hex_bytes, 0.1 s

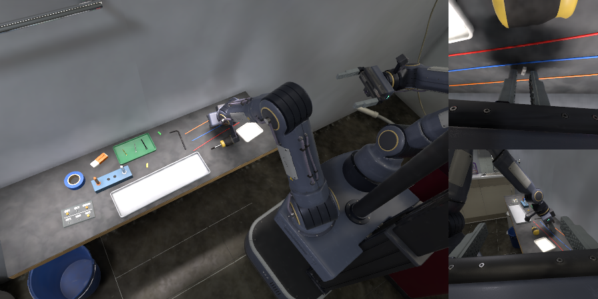R 443 685 644, -96 7 -27, -27 -4 96, 110. L 38 946 696, -18 87 47, -94 0 -35, 18. Base. Camera 966, 6 86 51, 100 -7 0

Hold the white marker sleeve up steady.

8017FB7FE80080080000080B801815800800800D50800800800
